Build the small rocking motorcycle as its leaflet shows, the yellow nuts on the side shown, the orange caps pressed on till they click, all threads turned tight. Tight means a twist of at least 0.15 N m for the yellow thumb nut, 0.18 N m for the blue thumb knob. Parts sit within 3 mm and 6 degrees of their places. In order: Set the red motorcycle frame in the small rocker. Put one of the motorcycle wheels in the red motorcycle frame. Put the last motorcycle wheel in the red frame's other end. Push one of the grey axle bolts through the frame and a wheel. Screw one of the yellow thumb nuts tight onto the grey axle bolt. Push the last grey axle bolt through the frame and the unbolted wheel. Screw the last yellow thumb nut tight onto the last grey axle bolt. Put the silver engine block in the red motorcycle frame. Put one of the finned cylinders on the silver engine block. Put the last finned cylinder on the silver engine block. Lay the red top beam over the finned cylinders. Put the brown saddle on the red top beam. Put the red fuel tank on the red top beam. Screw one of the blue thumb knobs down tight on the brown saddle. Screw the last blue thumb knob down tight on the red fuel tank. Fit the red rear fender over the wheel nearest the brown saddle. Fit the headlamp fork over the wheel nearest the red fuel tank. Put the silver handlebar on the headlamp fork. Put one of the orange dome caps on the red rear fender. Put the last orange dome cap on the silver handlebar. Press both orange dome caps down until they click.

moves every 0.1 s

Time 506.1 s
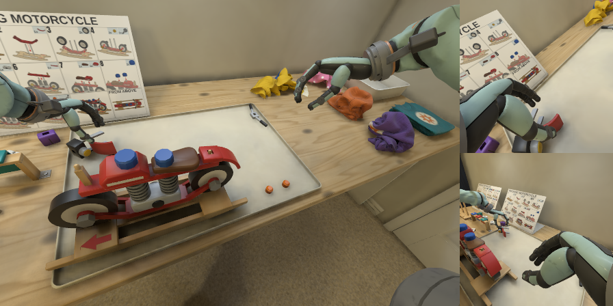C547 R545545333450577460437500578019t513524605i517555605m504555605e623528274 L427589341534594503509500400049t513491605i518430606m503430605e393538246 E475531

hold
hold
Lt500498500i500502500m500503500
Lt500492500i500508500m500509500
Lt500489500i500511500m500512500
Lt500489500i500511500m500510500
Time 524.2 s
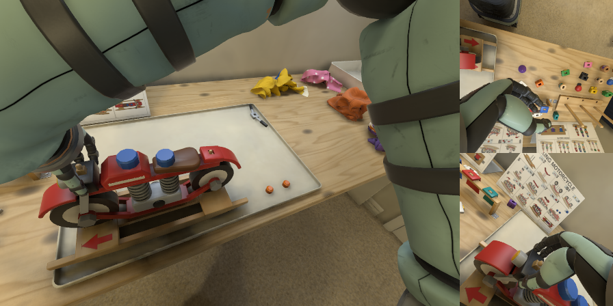C547 R453566294499600496469503595040t512513606i521565606m503566606e528493293 L394534273404526510474403503023t513478605i518443606m503442605e392499212 E475531

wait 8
Rt501523496i499489498m500489497
Rt500509499i500496499m500496499
Rt500499500i500501500m500501500
Ri500501500m500501500
Ri500501500m500501500
hold
R501498500t500501501
R501494500
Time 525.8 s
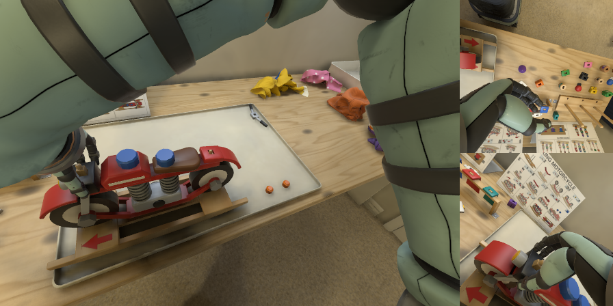C547 R453566294499600496469503595045t512510606i522567605m503568606e528493293 L394534273404526510474403503023t513478605i518443606m503442605e391499212 E475531

R502489499
R502481499500500500500
R501475500t501488498i497500500
R501472500t501489498i496505500m500505499
R501472500t501495499i497502500m500504499
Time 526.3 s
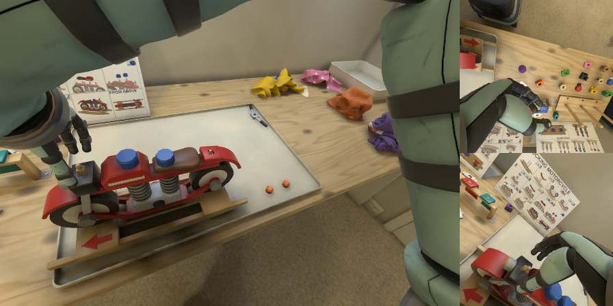C547 R453558294499600496469504595049t512506607i520567605m503568606e531489291 L394534273404526510474403503023t513478605i518443606m503442605e391499212 E475531

R501477499t500500498i498507500m500506500
R501483499
R502490500
Ri500502500
hold
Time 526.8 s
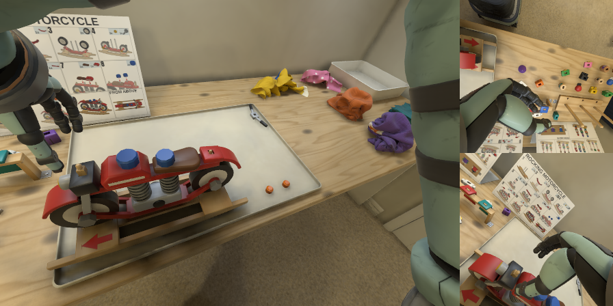C547 R453549294499600496469504595059t512503604i517575606m503575605e533487289 L394534273404526510474403503023t513478605i518443606m503442605e391499212 E475531

R501499499
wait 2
B501497500
B506488500
B513476500
B520465500
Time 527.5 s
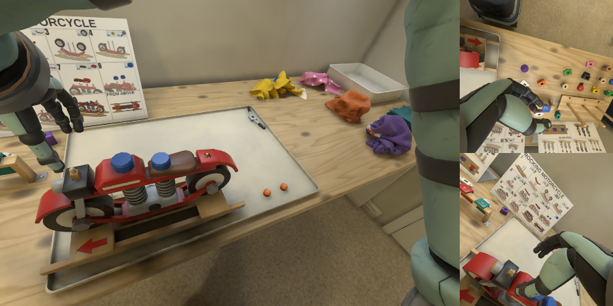C546 R454549295499600496469503595059t512503604i517575606m503575605e535488292 L395535274404526510474404502023t513478605i518443606m503442605e393499215 E475531

L505498505 B525456500
B527451499
B526451499
B524455500
B520463500
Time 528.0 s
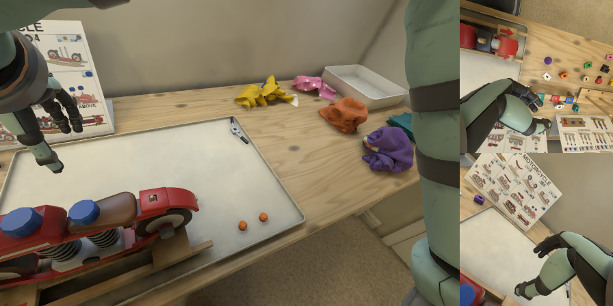C547 R453549294499600495469504595059t512503604i517575606m503575605e532487288 L394534273404526510474403503023t513478605i518443606m503442605e391499211 E475531

B515474500
L498499497 B508487500
hold
hold
hold
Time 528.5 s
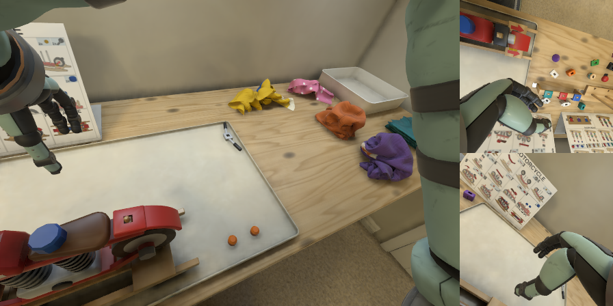C547 R453549293499600496469503595059t512503604i517575606m503575605e533487289 L394534273404526510474403503023t513478605i518443606m503442605e392499211 E475531

hold
hold
hold
hold
hold
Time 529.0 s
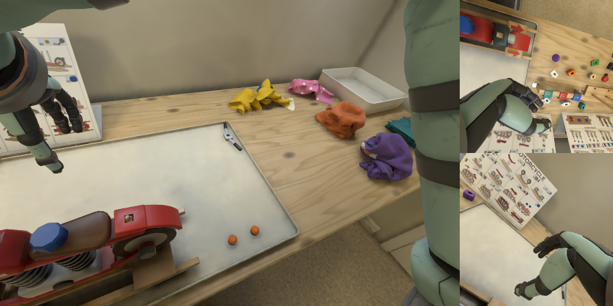C547 R453549294499600496469504595059t512503604i517575606m503575605e533487289 L394534273404526510474403503023t513478605i518443606m503442605e391499212 E475531

hold
hold
E511500
E537500
E571500
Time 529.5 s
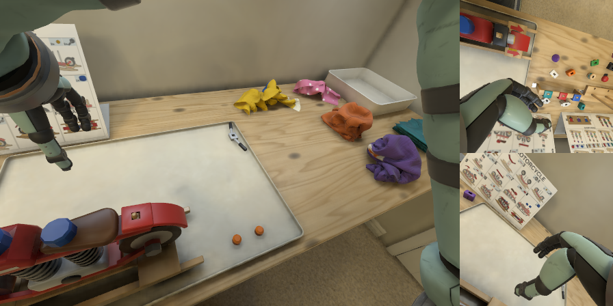C547 R456549296499600496474504596059t512503604i517575606m503575605e536487288 L397534279405526515474403504023t513478605i518443606m503442605e391499217 E478531

E601500
E618500
E619500
E603500
E573500
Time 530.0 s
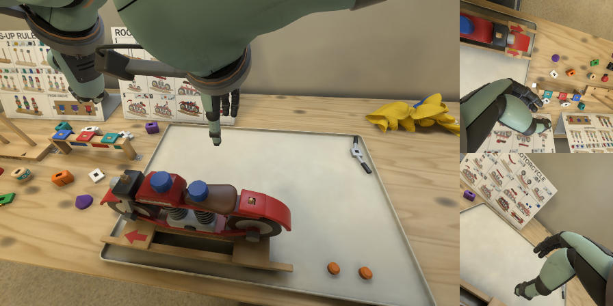C548 R500548309497600497529504596059t512503604i517575606m503575605e563487260 L440534326427526563480403517023t513478605i518443606m503442605e403499277 E511531

hold
hold
hold
hold
hold
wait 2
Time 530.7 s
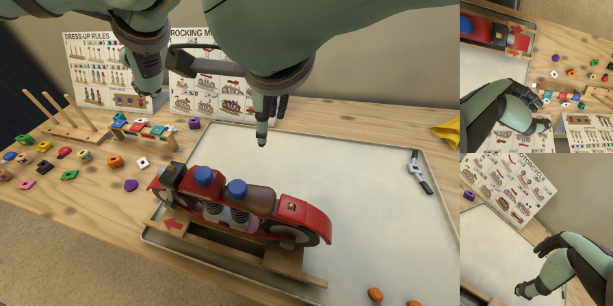C548 R511549308496600498542504591059t512503604i517575606m503575605e567487251 L454534333436526572483403520023t513478605i518443606m503442605e411499289 E519531

R507502500500497500500t500506500i500496500m500495500
R516506501500492500500i500491500
R529512503501486500500m500495500
R540518505501481500500t500505500i500496500m500495500
R547523506500477500500t500505500i500498500m500495500
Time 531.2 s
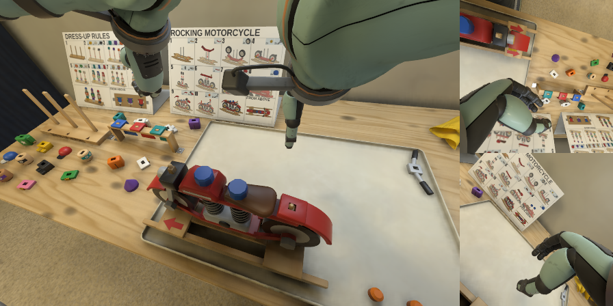C548 R523555310497600498522503597046t513509604i517567606m503569606e584494252 L454534333436526572483403520023t513478605i518443606m503442605e411499290 E519531

R551524507501475500500i500497500m500499500
R552525507501474500500t501511499i500491499m500497499
R552525507501474500500t500501500i500498500
R552525507501474500500i500502500m500499500
R552525507501474499500
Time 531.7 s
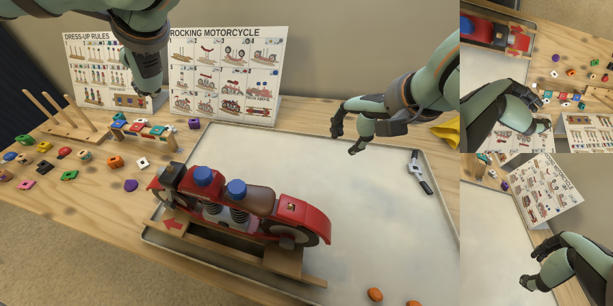C548 R551569315498600498473501596036t513515604i517563605m503565605e612518242 L454534333436526572483403520023t513478605i518443606m503442605e410499289 E519531

R552525507501474499500
R552525507501474500500
R552525508501474500500
R551525508501474499500
R550525508501474499500
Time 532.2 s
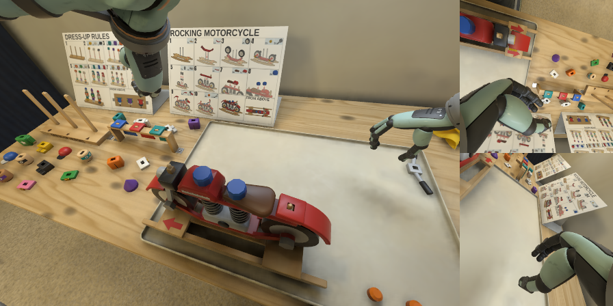C548 R578582319499600498434500575040t513513604i517565605m503566605e621535235 L454534333436526572483403519023t513478605i518443606m503442605e410499290 E519531

R550525507501474499500
R547523507501475499500
R542520507501478499500
R530514504501484498500e483521525
R517508501501490498500e486517519
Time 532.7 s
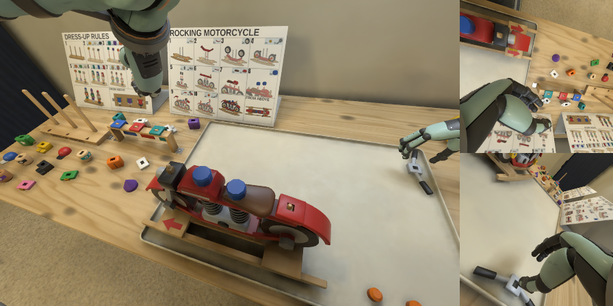C548 R605596323499600500407499537040t513513604i517565605m503566605e616549245 L454534333436526572483403520023t513478605i518443606m503442605e410499289 E519531

R507503500500495498500
hold
R498498499500500499500
hold
hold
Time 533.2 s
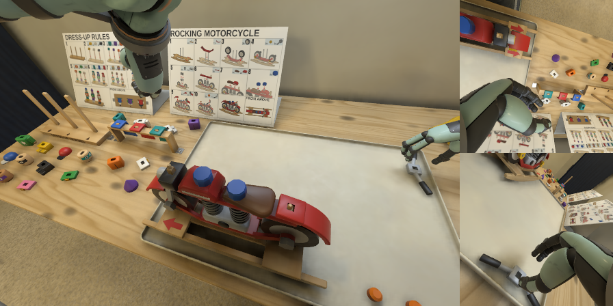C548 R607598324500600500406500533040t513513604i517565605m503566605e614552248 L454534333436526572483403520023t513478605i518443606m503442605e410499290 E519531

hold
hold
R498497499
hold
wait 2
R499505499
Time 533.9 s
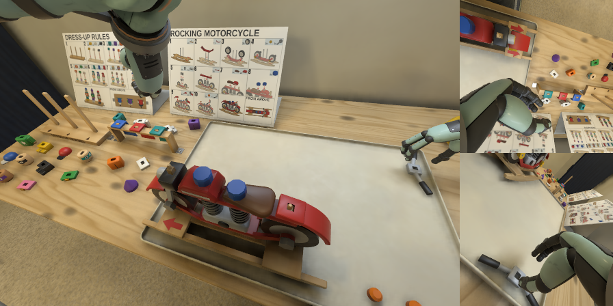C548 R607598324500600500406500533040t513513604i517565605m503566605e614551248 L454534333436526572483403520023t513478605i518443606m503442605e410499290 E519531

R499511499e495514505
R500514499e495518504
R500514499e495516504
R499511499e495511504
R499507498e495506504
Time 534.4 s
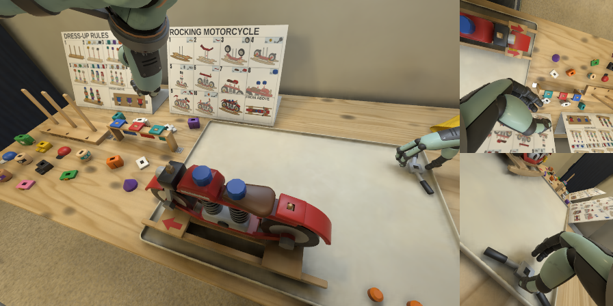C548 R607605324500600500406500533040t513513604i517565605m503566605e613558248 L454534333436526572483403520023t513478605i518443606m503442605e410499289 E519531

R499504498
R499503499
R497502500
R495500500
R494498500
